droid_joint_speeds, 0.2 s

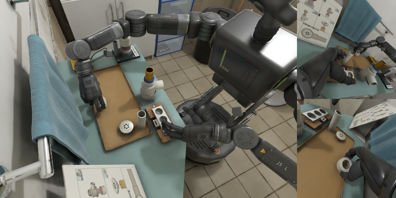R joints 103 41 -82 59 118 -76 -62, 650 -243 804, 0 0 -100, 22 98 0, 46, tips 15 17 124, 25 77 125, 6 77 125, -10 40 61, -21 39 56. L joints 81 58 -77 137 25 -32 132, 456 13 874, 0 -94 -34, -100 0 0, 85, tips 15 3 124, 21 -96 126, 4 -97 126, -13 -97 122, -28 -97 106. Torso joints 122. Base. Camera 714 182 1392, -35 -45 -82, -82 57 4

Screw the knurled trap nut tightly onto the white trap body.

[0.34, 0.12, 0.04, 0.34, 0.18, -0.41, 0.09, 0.68, 0.003, 0.008, -0.005, 0.000, 0.000, 0.000, 0.000, 0.000, 0.000, 0.000, 0.000, -0.007, -0.004, 0.000, -0.005, -0.01, 0.00, 0.00, -0.01, -0.01, 0.00, 0.00, 0.11, 0.000, 0.000, 0.000, 0.000, 0.000, 0.000, 0.000, 0.000, 0.000, 0.000, 0.000, 0.000, 0.000, 0.000, 0.000, 0.003, 0.000, 0.000, 0.00]
